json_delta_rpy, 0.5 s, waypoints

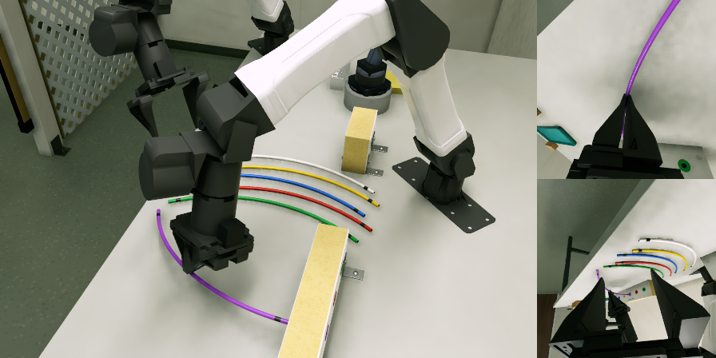R 439 4 880, -9 60 -80, -100 -8 5, 75. L 528 274 841, 25 17 -95, -94 -17 -28, 5. Camera 661 752 1418, -37 -66 -65, -88 48 0

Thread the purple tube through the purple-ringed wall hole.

{"right": {"position": {"x": 0.4, "y": -0.7, "z": 0.1}, "rotation": {"roll": -0.1, "pitch": 0.0, "yaw": -0.2}}, "left": {"position": {"x": -8.3, "y": 9.4, "z": 0.4}, "rotation": {"roll": 0.0, "pitch": 0.2, "yaw": 0.0}, "grip": 0.00}}
